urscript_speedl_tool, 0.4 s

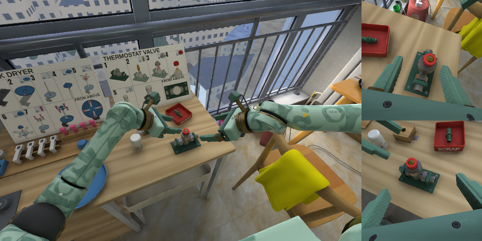R 110 433 361, -61 68 41, 56 -1 83, 105. L -27 451 389, 67 63 40, 51 1 -86, 59. Camera 594, 0 74 67, 100 0 0

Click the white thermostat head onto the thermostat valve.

speedl(in_tool([0.000, 0.000, 0.000, 0.00, 0.00, 0.00]), a=5) # right
rq_move(13) # right
speedl(in_tool([-0.162, -0.098, -0.136, 0.27, 0.04, -0.20]), a=5) # left
rq_move(92) # left
